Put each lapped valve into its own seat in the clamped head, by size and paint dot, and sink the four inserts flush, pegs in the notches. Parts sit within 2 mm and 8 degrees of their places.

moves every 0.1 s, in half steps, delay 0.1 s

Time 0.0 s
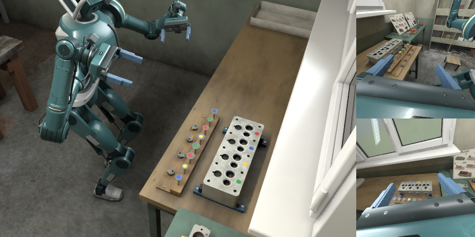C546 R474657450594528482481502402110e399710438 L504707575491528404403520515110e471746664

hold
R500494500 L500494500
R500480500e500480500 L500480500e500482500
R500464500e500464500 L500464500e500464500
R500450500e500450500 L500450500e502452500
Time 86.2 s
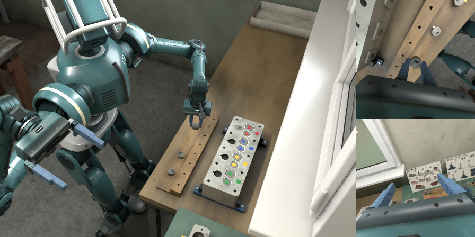C546 R456641349584528454452502412110e381694360 L529755486499600501400499497029e528710559

L570484463500430498500
L578492459500428498500
L584498457500428500500
L586500457498430498500
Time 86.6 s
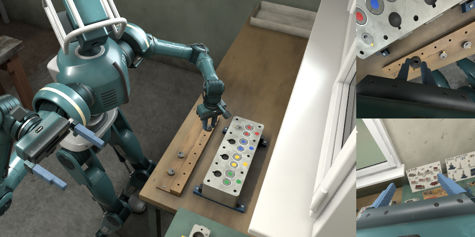C546 R456641349584528454452502412110e381694360 L542752479499600501411500454029e530710552

L582500457498432498500
L572504463500440498500
L560510469500450498500
L538518480500466498500
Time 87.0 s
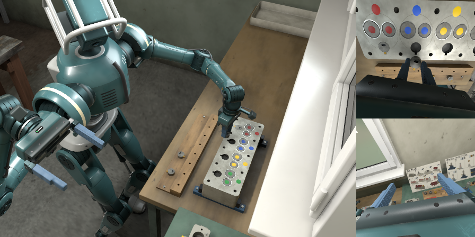C546 R456641349584528454452502412110e381694360 L559752471499600501443500418029e532709540

L518520492500482498500
L506514498
hold
L500500500
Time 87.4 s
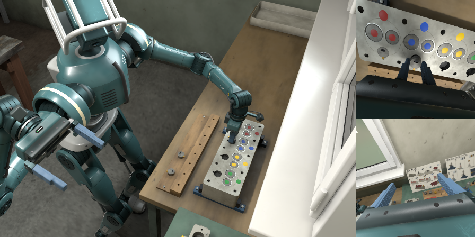C546 R456641349584528454452502412110e381694360 L564756468500600501458500409029e532710535

hold
hold
L498504500498500498500
L498508502
L500508502
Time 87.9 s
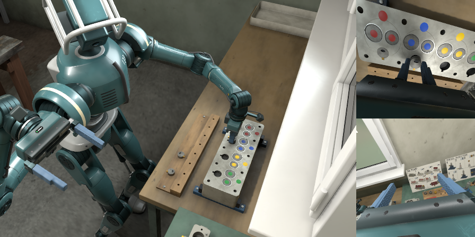C546 R456641349584528454452502412110e381694360 L564756468500600500458500409029e532710536

L500506500
L500506500
hold
L500506500
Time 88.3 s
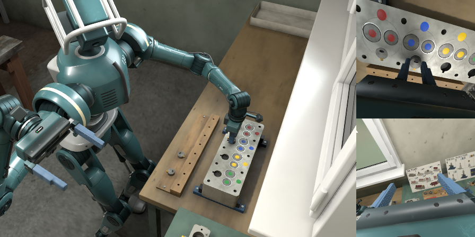C546 R456641349584528454452502412110e381694360 L564758468501600500458500409029e531711537

L500508500
L500512500
L500510500
L500506500
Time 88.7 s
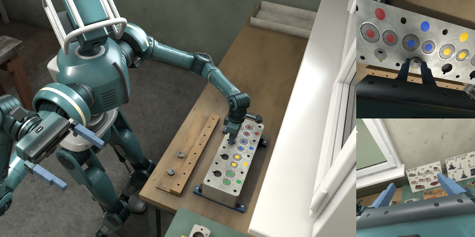C546 R456641349584528454452502412110e381694360 L564760468501600500458500409029e531712536

L500502500
hold
hold
L500500500498500500510
hold
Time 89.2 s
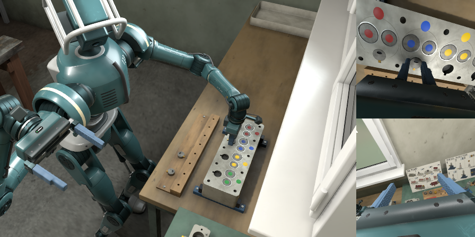C546 R456641349584528454452502412110e381694360 L564760468501600500458500409029e531712536

hold
hold
L500494500500500500505
L500486500
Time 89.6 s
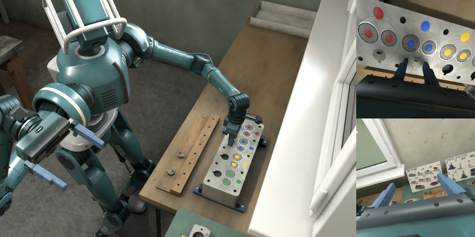C546 R456641349584528454452502412110e381694360 L564760468501600499458499409043e531712537

L488474500500502500500
L470464500502506500500
L444468499502508500500
L416484497500510500500
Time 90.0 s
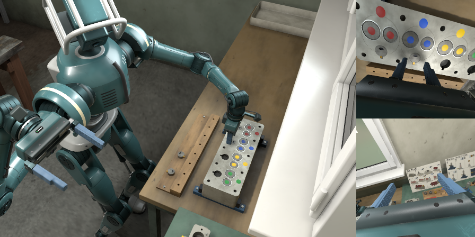C546 R456641349584528454452502412110e381694360 L561755468501600499456500410044e532711538

L398498497500510502500
L394500499502510502500e500500516
L394500497502510502500e504490510
L394502497502510500500
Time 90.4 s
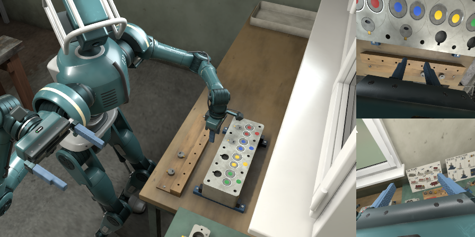C546 R456641349584528454452502412110e381694360 L539753468501600500449500414044e531711542

L396510497500510502500
L402524499500512502500
L418542499500512502500
L438564497502512502500
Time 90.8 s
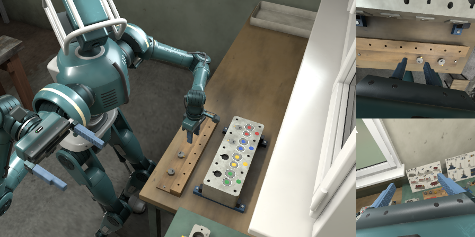C546 R456641349584528454452502412110e381694360 L521755467501600500443500418044e530714541

L462574498502510502500
L482574498500508502500
L494560500500506500500
L500542500
